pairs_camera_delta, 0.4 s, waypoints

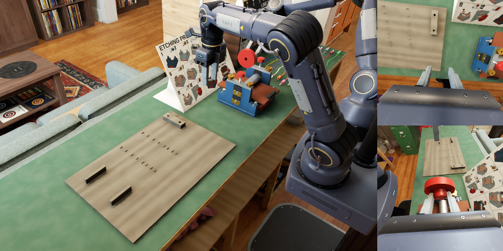R 250 -283 1190, -49 87 -4, -77 -41 49, 31. L 73 -162 1019, -1 77 64, 64 -49 60, 41. Base. Camera 773, 1 -77 -64

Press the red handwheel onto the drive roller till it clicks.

R: position x=+0 y=+0 z=+0 rotation rx=+0.0 ry=-0.1 rz=+0.1 grip=-31 | L: position x=+0 y=+0 z=+0 | base forward=-1 left=-109 turn_left=-0.2
